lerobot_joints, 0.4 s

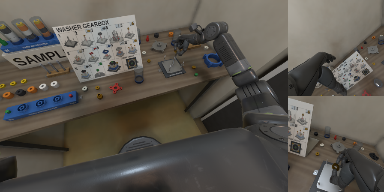R joints 43 49 -25 85 69 -67 20, 571 -318 128, -1 41 -91, 100 2 0, 12, tips 18 27 107, 18 63 108, 6 44 68, -10 42 60, -21 40 54. L joints 116 -1 -52 46 53 -106 37, 568 24 530, 0 0 -100, -100 0 0, 96, tips 15 12 123, 21 -106 124, 4 -106 125, -13 -107 122, -28 -104 102. Torso joints 311. Base. Head -12 59. Camera 72 -17 565, 48 -11 -87, -21 -98 0
{"right_j1.pos": 43.2, "right_j2.pos": 48.7, "right_j3.pos": -25.5, "right_j4.pos": 85.2, "right_j5.pos": 68.8, "right_j6.pos": -66.6, "right_j7.pos": 19.5, "right_grip.pos": 12, "right_thumb_x.pos": 18.0, "right_thumb_y.pos": 26.9, "right_thumb_z.pos": 106.5, "right_index_x.pos": 17.7, "right_index_y.pos": 63.0, "right_index_z.pos": 108.1, "right_middle_x.pos": 6.4, "right_middle_y.pos": 44.2, "right_middle_z.pos": 67.5, "right_ring_x.pos": -10.2, "right_ring_y.pos": 41.5, "right_ring_z.pos": 59.9, "right_little_x.pos": -21.4, "right_little_y.pos": 40.4, "right_little_z.pos": 54.1, "left_j1.pos": 116.4, "left_j2.pos": -0.7, "left_j3.pos": -52.2, "left_j4.pos": 45.6, "left_j5.pos": 53.4, "left_j6.pos": -106.4, "left_j7.pos": 36.5, "left_grip.pos": 100, "left_thumb_x.pos": 15.0, "left_thumb_y.pos": 12.0, "left_thumb_z.pos": 123.1, "left_index_x.pos": 21.1, "left_index_y.pos": -105.7, "left_index_z.pos": 124.2, "left_middle_x.pos": 4.0, "left_middle_y.pos": -106.2, "left_middle_z.pos": 125.3, "left_ring_x.pos": -12.5, "left_ring_y.pos": -106.9, "left_ring_z.pos": 121.5, "left_little_x.pos": -28.1, "left_little_y.pos": -104.4, "left_little_z.pos": 102.2, "t1.pos": 310.8, "forward.pos": 0.0, "left.pos": 0.0, "turn_left.pos": 0.0, "pan.pos": -11.9, "tilt.pos": 58.9}

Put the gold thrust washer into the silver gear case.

{"right_j1.pos": 42.8, "right_j2.pos": 48.6, "right_j3.pos": -25.5, "right_j4.pos": 84.7, "right_j5.pos": 69.0, "right_j6.pos": -66.5, "right_j7.pos": 19.2, "right_grip.pos": 10, "right_thumb_x.pos": 18.2, "right_thumb_y.pos": 27.3, "right_thumb_z.pos": 106.2, "right_index_x.pos": 17.8, "right_index_y.pos": 59.3, "right_index_z.pos": 106.4, "right_middle_x.pos": 6.4, "right_middle_y.pos": 44.2, "right_middle_z.pos": 67.8, "right_ring_x.pos": -10.5, "right_ring_y.pos": 42.0, "right_ring_z.pos": 59.1, "right_little_x.pos": -20.4, "right_little_y.pos": 40.6, "right_little_z.pos": 53.6, "left_j1.pos": 116.4, "left_j2.pos": -0.7, "left_j3.pos": -52.2, "left_j4.pos": 45.6, "left_j5.pos": 53.4, "left_j6.pos": -106.4, "left_j7.pos": 36.5, "left_grip.pos": 100, "left_thumb_x.pos": 15.0, "left_thumb_y.pos": 12.0, "left_thumb_z.pos": 123.1, "left_index_x.pos": 21.1, "left_index_y.pos": -105.7, "left_index_z.pos": 124.2, "left_middle_x.pos": 4.0, "left_middle_y.pos": -106.2, "left_middle_z.pos": 125.3, "left_ring_x.pos": -12.5, "left_ring_y.pos": -106.9, "left_ring_z.pos": 121.5, "left_little_x.pos": -28.1, "left_little_y.pos": -104.4, "left_little_z.pos": 102.2, "t1.pos": 310.8, "forward.pos": 0.0, "left.pos": 0.0, "turn_left.pos": 0.0, "pan.pos": -11.9, "tilt.pos": 58.8}
